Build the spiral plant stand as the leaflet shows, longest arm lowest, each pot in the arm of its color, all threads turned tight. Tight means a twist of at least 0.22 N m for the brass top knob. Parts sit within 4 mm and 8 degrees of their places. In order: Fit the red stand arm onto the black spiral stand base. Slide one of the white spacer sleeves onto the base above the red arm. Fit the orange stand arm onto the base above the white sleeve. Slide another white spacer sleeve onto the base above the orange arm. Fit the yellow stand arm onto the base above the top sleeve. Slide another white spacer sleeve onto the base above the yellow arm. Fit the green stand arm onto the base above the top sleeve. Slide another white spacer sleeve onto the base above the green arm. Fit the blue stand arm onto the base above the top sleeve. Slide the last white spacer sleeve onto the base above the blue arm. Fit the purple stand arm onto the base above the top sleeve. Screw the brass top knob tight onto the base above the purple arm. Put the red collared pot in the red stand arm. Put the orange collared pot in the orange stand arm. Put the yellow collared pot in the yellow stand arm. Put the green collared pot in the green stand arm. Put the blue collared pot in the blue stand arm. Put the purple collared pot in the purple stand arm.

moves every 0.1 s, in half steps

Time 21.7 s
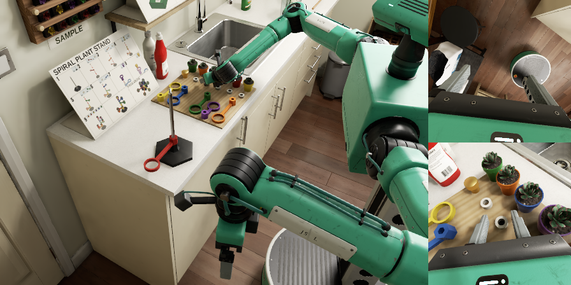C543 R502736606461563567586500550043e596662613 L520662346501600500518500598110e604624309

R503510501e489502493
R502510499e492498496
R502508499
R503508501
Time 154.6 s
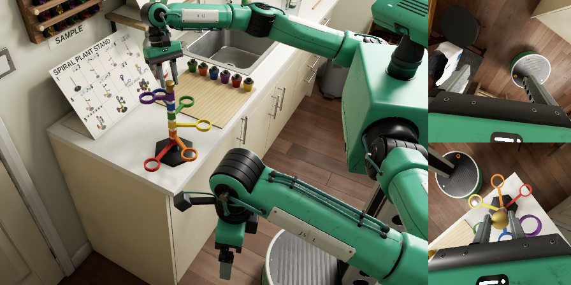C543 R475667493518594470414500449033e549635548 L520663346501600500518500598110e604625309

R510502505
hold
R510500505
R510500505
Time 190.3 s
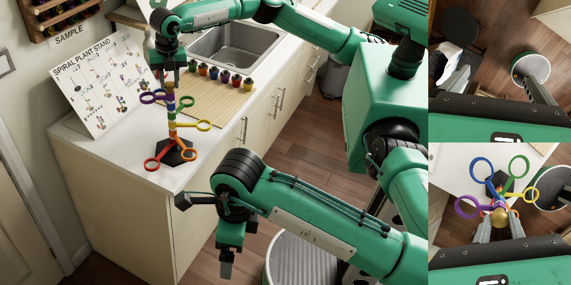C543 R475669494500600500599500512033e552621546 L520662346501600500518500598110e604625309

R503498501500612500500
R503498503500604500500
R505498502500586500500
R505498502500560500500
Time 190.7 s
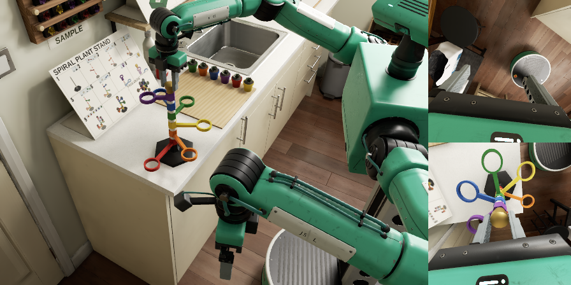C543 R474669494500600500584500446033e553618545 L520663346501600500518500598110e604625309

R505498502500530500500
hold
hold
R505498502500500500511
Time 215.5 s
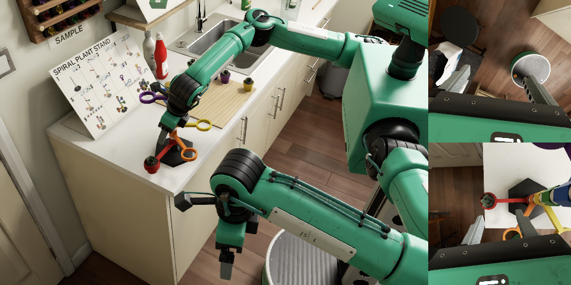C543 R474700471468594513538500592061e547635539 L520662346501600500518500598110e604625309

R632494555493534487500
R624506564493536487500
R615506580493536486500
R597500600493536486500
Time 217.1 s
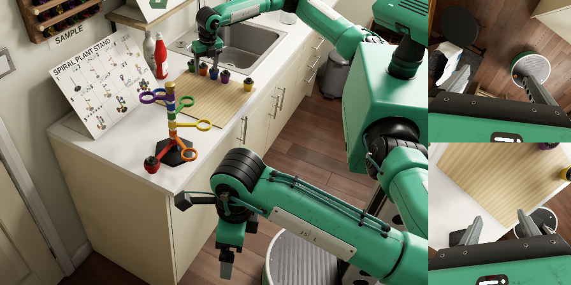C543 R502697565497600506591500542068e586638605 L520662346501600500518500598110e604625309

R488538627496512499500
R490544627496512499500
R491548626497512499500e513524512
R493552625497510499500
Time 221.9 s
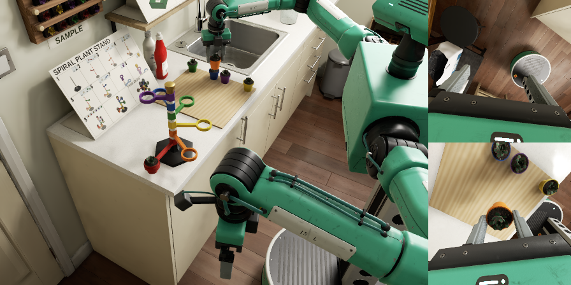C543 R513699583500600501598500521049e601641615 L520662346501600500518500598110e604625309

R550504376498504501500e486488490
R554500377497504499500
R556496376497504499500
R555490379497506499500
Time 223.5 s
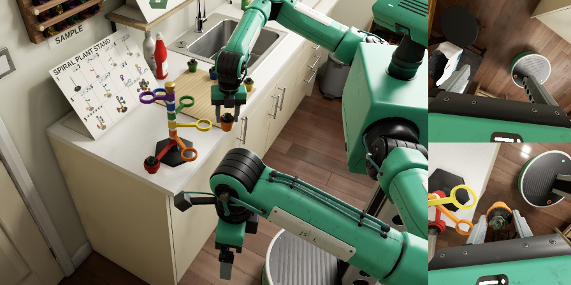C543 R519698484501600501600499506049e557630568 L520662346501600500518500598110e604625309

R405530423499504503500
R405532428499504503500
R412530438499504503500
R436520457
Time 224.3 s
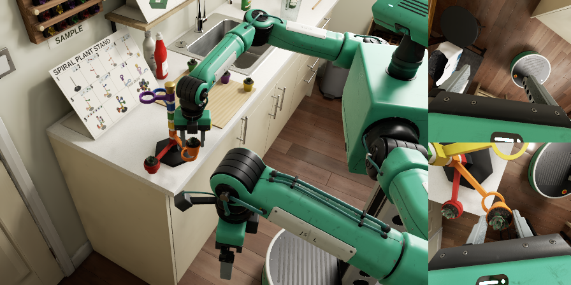C543 R494706465500600500600500502049e547639542 L520662346501600500518500598110e604625309

hold
R501498502
R490502508500502500500
R481508513
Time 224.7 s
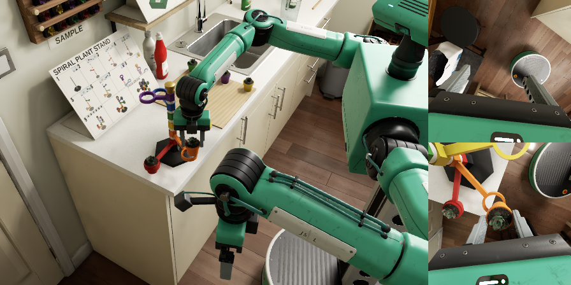C543 R493707466500600500600500502049e546640542 L520662346501600500518500598110e604625309

R483520512500500500500
R492530507
R499536503
R501536502
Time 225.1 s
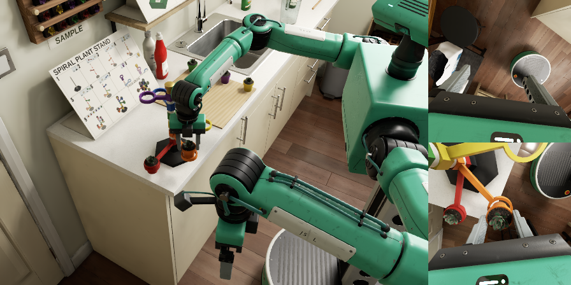C543 R490713467500600500600500502049e546643541 L520662346501600500518500598110e604625309

R503530503
R503522503
R503510501
hold
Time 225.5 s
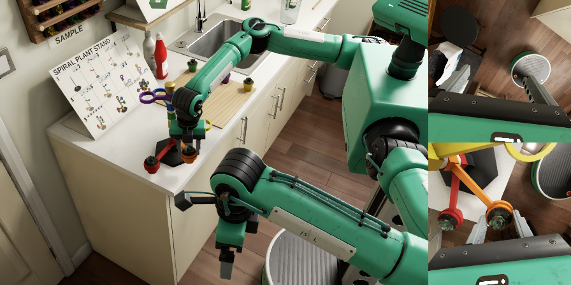C543 R490718467500600500600500502049e545646541 L520662346501600500518500598110e604625309

hold
R502498499500500500512
hold
hold
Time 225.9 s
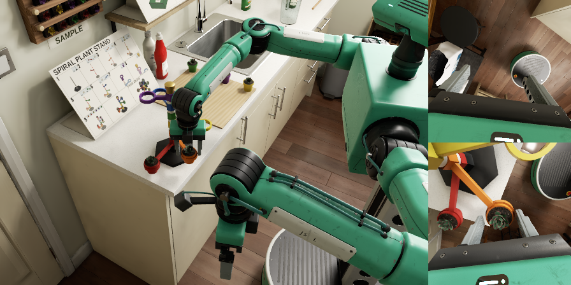C543 R490718467500600500600500502061e545646540 L520663346501600500518500598110e604625309

hold
R503494503
R503482503
R503466503
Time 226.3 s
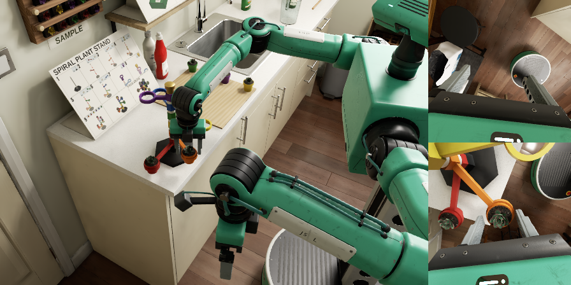C543 R490716467500600500600500502061e545646541 L520662346501600500518500598110e604625309

R507438508
R517420517
R536420536
R556438557
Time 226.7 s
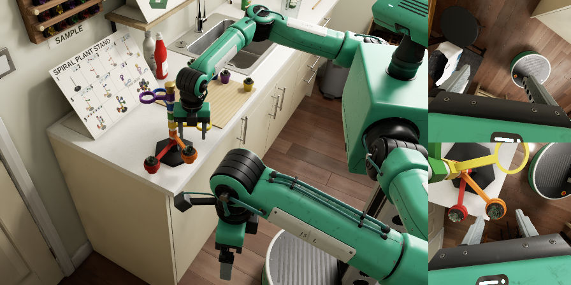C543 R495701472500600500600500502061e548637546 L520663346501600500518500598110e604625309

R572466578
R583490592500500500507
R589510596
R588522594
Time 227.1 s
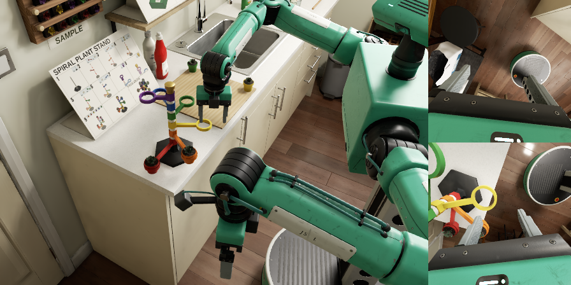C543 R512700490499600500600501502068e556633568 L520662346501600500518500598110e604625309

R587528597499502498500
R582526600e562506599
R574524608
R565522613
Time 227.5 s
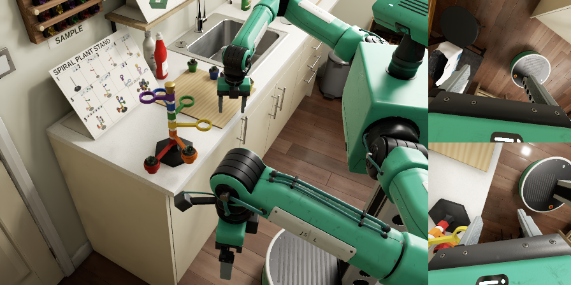C543 R527704508499600500600501501068e570634590 L520662346501600500518500598110e604625309

R546516618
R529510623
R519512627e589516572
R520516629502502499500e591518565
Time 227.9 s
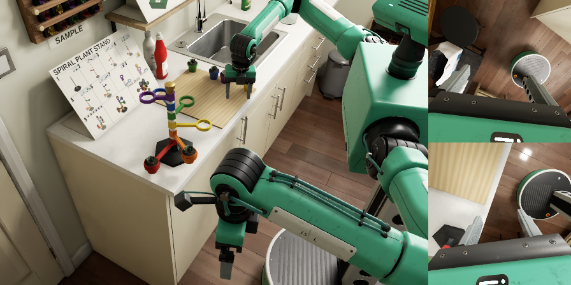C543 R534708537500600500600500501068e589638607 L520663346501600500518500598110e604625309

R525522625e590524557
R529526623e595528553
R532528622e597528546
R532526622e597528540
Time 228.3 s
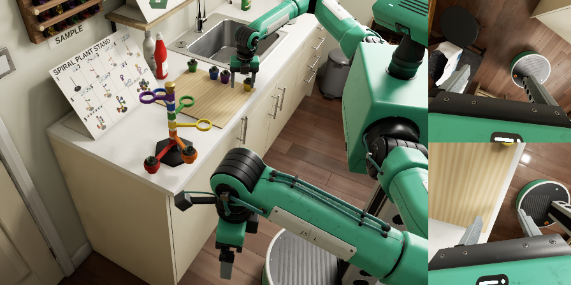C543 R540713560500600500600500500068e610644619 L520662346501600500518500598110e604625309

R534530621e594528533
R534530620e587528524
R533530611e578522517
R531526599
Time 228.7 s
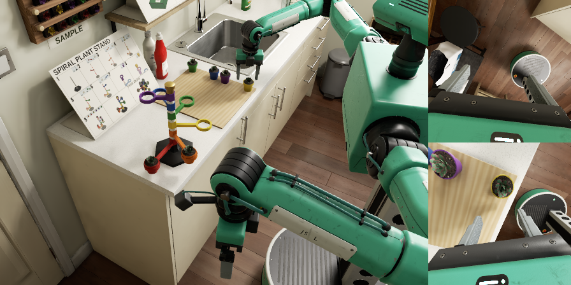C543 R548720587500600500600500500068e630649624 L520662346501600500518500598110e603625309

R521518573
R514510546500502500500
R507504521
hold
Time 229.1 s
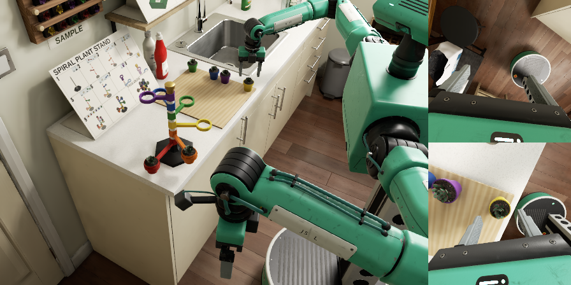C543 R551723596500600499600500499068e637652625 L520662346501600500518500598110e603625309

hold
hold
R502508499
R502520499
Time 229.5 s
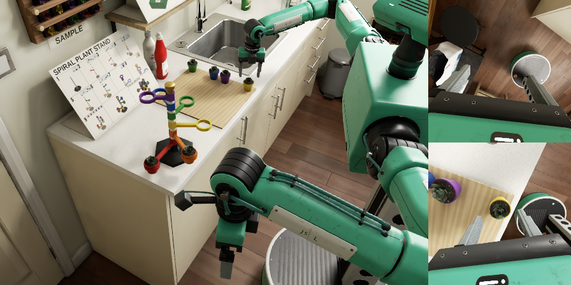C543 R551723596500600500600500499068e637652625 L520662346501600500518500598110e603625309

R502534499
R500544500
R502540499
R503526501
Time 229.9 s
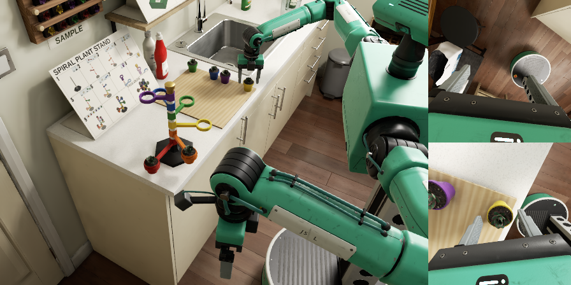C543 R550732596500600500600500499068e635653625 L520662346501600500518500598110e603625309

R503510501
hold
hold
R502498499500500500479
hold
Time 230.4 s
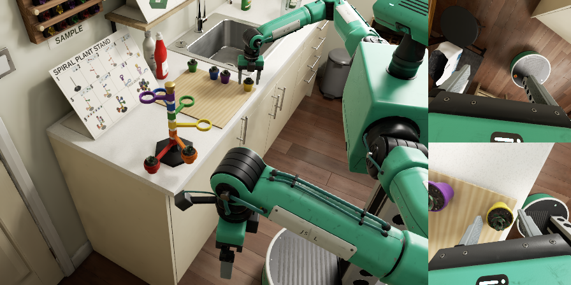C543 R551733596500600500600500499062e635653625 L520662346501600500518500598110e603625309

hold
R502498499500500500497
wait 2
R498496494
R493490481
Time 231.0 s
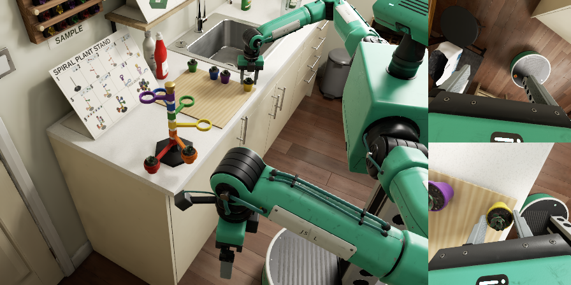C543 R550733596501600500600499499049e635653625 L520662346501600500518500598110e603625309

R485478459
R475466435
R466456415e430478487
R461450401500498500500e419470482
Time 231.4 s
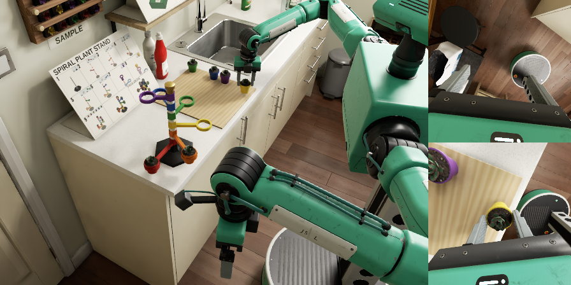C543 R546728585500600500600500499049e625651624 L520662346501600500518500598110e603624309

R459448396e413468476
R461448395e408470467
R459444396e408470462
R459444396e408468456
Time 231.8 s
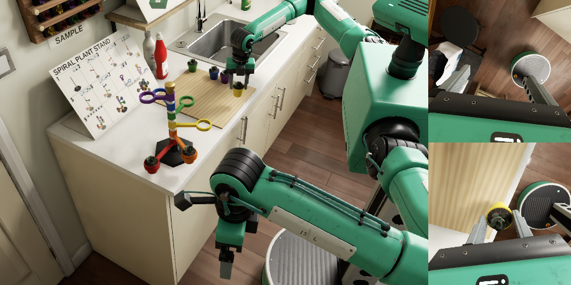C543 R535716561501600500600499500049e607644618 L520662346501600500518500598110e603625309

R458446394e408466450
R460446398e412466444
R460442398e417462438
R460440398
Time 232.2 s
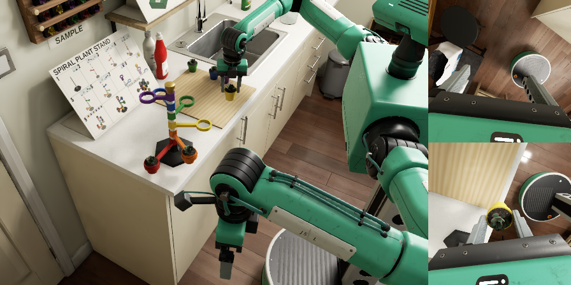C543 R526704539501600500600499500049e588636606 L520663346501600500518500598110e604625309

R460440398
R460446398498498501500
R458458394
R456474393
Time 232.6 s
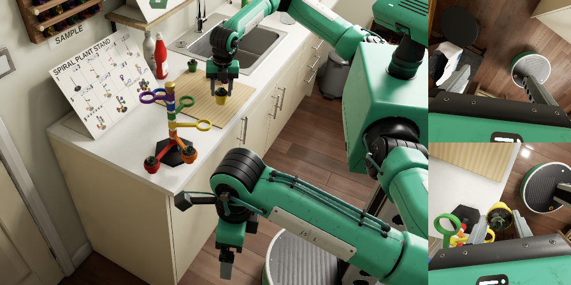C543 R516693516500600500600500501049e572630590 L520662346501600500518500598110e604625309

R459494396
R462512403501498502500
R471522423
R483520451
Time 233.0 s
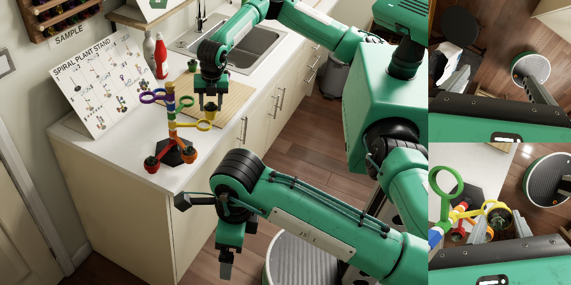C543 R507695496500600501600500502049e559630572 L520663346501600500518500598110e604625309

R492512477498500501500
R498504494
hold
hold
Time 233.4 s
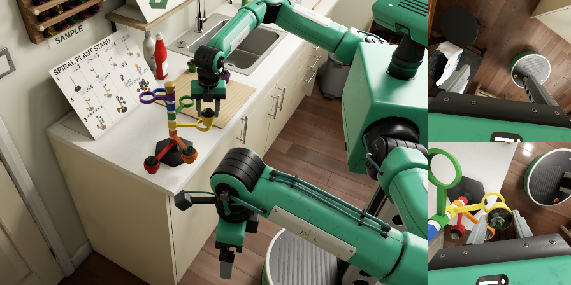C543 R506697493500600500600500502049e557632570 L520662346501600500518500598110e604625309

hold
hold
hold
R504496505
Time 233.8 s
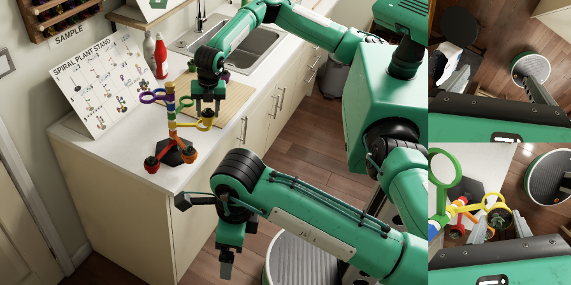C543 R505697492500600500600500502049e557632570 L520662346501600500518500598110e604625309

hold
hold
hold
R492504507e499498496
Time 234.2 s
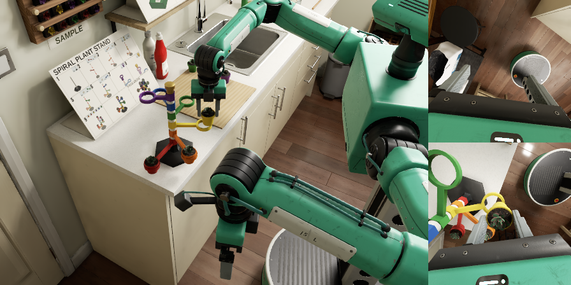C543 R506697493500600500600500502049e557632570 L520662346501600500518500598110e604625309

R481510513
R483518512
R491528510
R498536505
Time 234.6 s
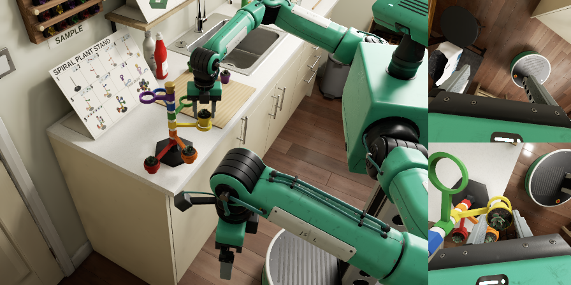C543 R502701495500600500600500502049e557633569 L520662346501600500518500598110e604625309

R501538504
R503532501
R503522501
R503510501
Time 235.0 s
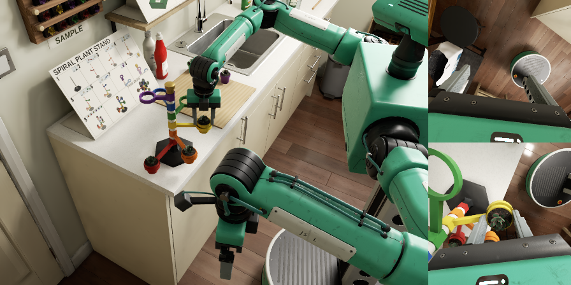C543 R502707495500600500600500502049e556637569 L520662346501600500518500598110e604625309

hold
hold
R503500503500500500512
hold
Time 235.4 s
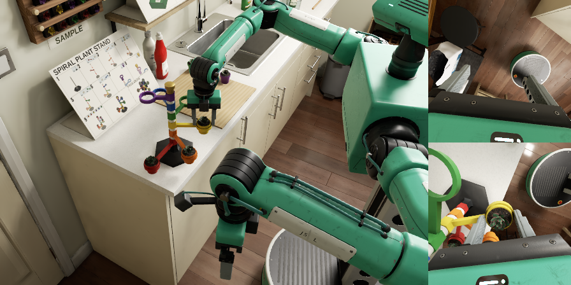C543 R502708495500600500600500502054e556637569 L520662346501600500518500598110e604625309

hold
hold
R501490502
R501476502
R503452508
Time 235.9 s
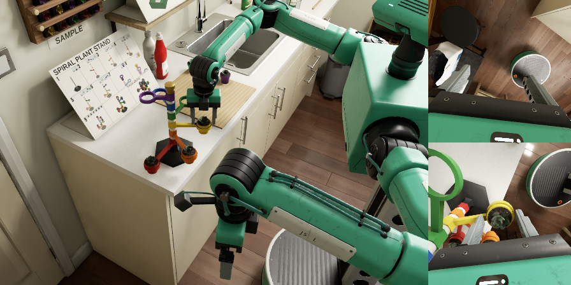C543 R502706495500600500600500502061e556636569 L520663346501600500518500598110e604625309

R502428518
R501422544504498501500
R496436580509496501500
R494464608509496501507
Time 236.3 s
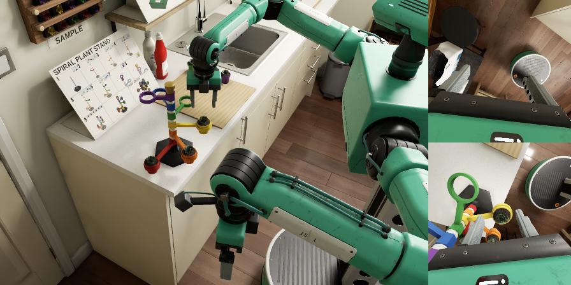C543 R501692504500600503600500503061e561629574 L520662346501600500518500598110e604625309

R491488626511496500500
R492506634513496500500
R490516635513496500500
R491522630513494502500e536508547
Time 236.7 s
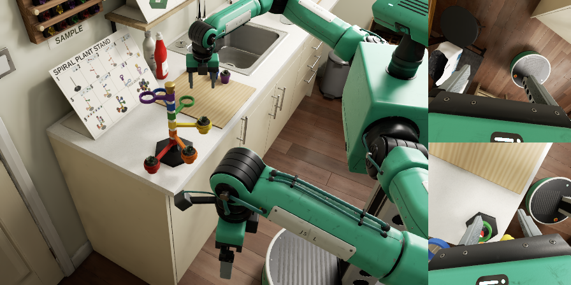C543 R499692531500599511600500506068e569630587 L520662346501600500518500598110e604625309

R490524633516494503500e534508543
R485522632518492502500e530510536
R482522636520492503500e523510528
R477524633523490505500
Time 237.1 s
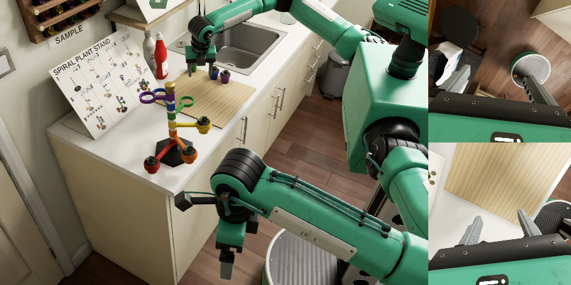C543 R496698559497597523599500512068e577632596 L520662346501600500518500598110e604625309

R476526631525490504500
R476532631525490504500
R477536627521492505500
R481538626517494505500e510524516
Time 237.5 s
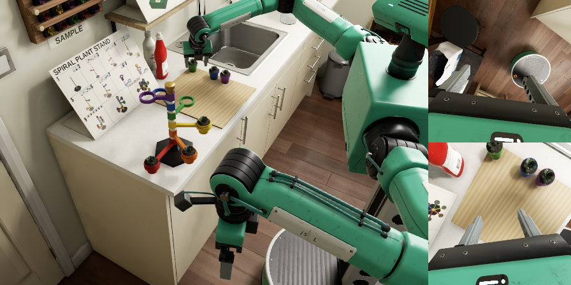C543 R491704587493592538598500519068e580636600 L520662346501600500518500598110e604625309

R483540627514494504500e509522514
R483542625514494504500e506526511
R483542625515494505500e501532508
R483542620513494506500e498532505
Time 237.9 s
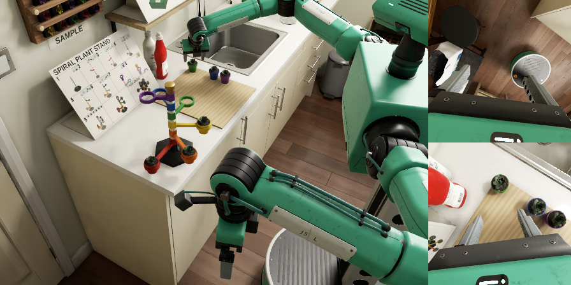C543 R488712610490588546598499522068e583641603 L520662346501600500518500598110e604625309

R485538613510496505500
R488530591508496504500
R492522562508498504500
R495510534
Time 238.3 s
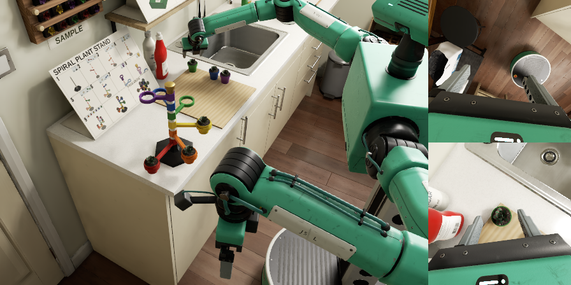C543 R486720632487585552597499525068e582646604 L520662346501600500518500598110e604625309

hold
hold
hold
hold
